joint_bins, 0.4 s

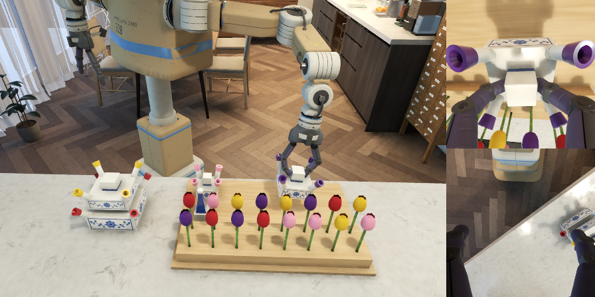R joints 116 -16 -90 87 -84 26 104, 282 37 340, 0 0 -100, 0 100 0, 126, tips 0 -74 146, 0 74 147. L joints 94 127 -108 81 -66 7 -4, 34 704 151, 19 2 -98, -65 75 -11, 29, tips 0 24 145, 0 -22 146. Torso joints 743. Base. Camera 678 1019 714, -59 -57 -57, -69 73 0

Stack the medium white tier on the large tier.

129 128 127 128 129 129 128 255 128 128 128 128 128 128 116 123 152 193 122 128 196 29 128 128 128 128 128 128 128 128 128 128
